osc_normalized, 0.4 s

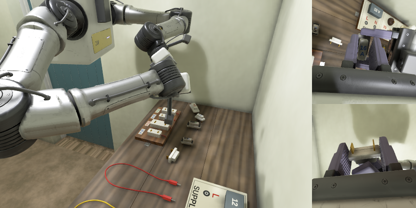R 414 -226 314, 14 85 -51, -98 4 -20, 51. L 415 -210 339, 61 -37 -70, -12 -92 38, 22. Base. Camera 422 -806 570, -12 87 -48, 99 13 -1

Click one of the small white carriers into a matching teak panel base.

[0.000, 0.000, 0.000, 0.000, 0.000, 0.000, -0.53, 0.000, 0.000, 0.000, 0.000, 0.000, 0.000, 1.00, 0.000, 0.000, 0.000]
